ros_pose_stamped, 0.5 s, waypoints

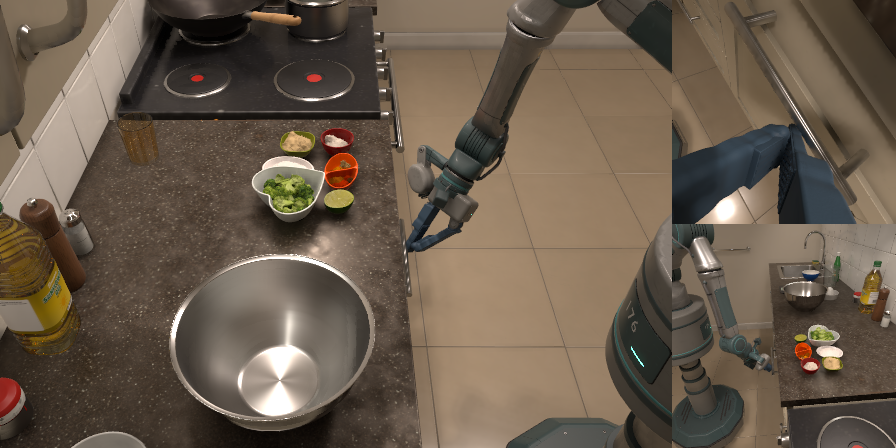R 490 -270 22, 48 32 -82, 68 -73 11, 0. Camera 633 584 892, 1 -73 -69, -100 -1 -1
pose: {position: {x: 0.4901, y: -0.2698, z: 0.0220}, orientation: {x: -0.881, y: -0.364, z: -0.297, w: 0.061}}
gripper: {position: 0.0000}

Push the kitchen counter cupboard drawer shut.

pose: {position: {x: 0.4961, y: -0.2702, z: 0.0222}, orientation: {x: -0.880, y: -0.366, z: -0.297, w: 0.060}}
